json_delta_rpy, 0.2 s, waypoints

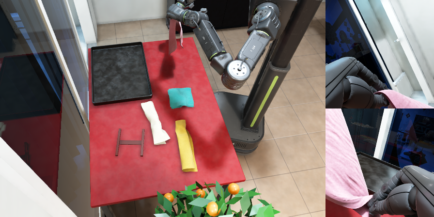R 530 -32 170, -10 51 -85, 84 51 20, 0, tips 13 34 106, 20 38 104, 6 43 107, -9 36 47, -18 35 43. L 496 162 394, 37 -50 -79, -80 27 -54, 0, tips 11 -34 105, 21 -41 105, 3 -40 106, -8 -36 47, -18 -35 43. Base. Camera 293 1263 1161, 13 -58 -81, -97 -23 1

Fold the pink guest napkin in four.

{"right": {"position": {"x": -5.1, "y": 13.2, "z": -10.0}, "rotation": {"roll": -0.5, "pitch": 1.1, "yaw": 0.4}, "thumb": {"thumb_x": 1.3, "thumb_y": 17.7, "thumb_z": -5.7}, "index": {"index_x": -2.0, "index_y": -4.2, "index_z": -1.7}, "middle": {"middle_x": -1.1, "middle_y": -8.5, "middle_z": -4.3}, "ring": {"ring_x": -0.2, "ring_y": 0.2, "ring_z": -0.3}, "little": {"little_x": 0.4, "little_y": 0.0, "little_z": 0.0}}, "left": {"position": {"x": -0.6, "y": -6.3, "z": 20.0}, "rotation": {"roll": -0.1, "pitch": -1.7, "yaw": -2.7}, "thumb": {"thumb_x": 2.1, "thumb_y": -13.7, "thumb_z": -4.9}, "index": {"index_x": -2.2, "index_y": 4.9, "index_z": -1.7}, "middle": {"middle_x": 1.2, "middle_y": 6.6, "middle_z": -3.2}, "ring": {"ring_x": -0.1, "ring_y": 0.3, "ring_z": 0.2}, "little": {"little_x": 0.5, "little_y": 0.7, "little_z": 0.8}}, "base": {"forward": -0.2, "left": 0.6, "turn_left": 0.0}}
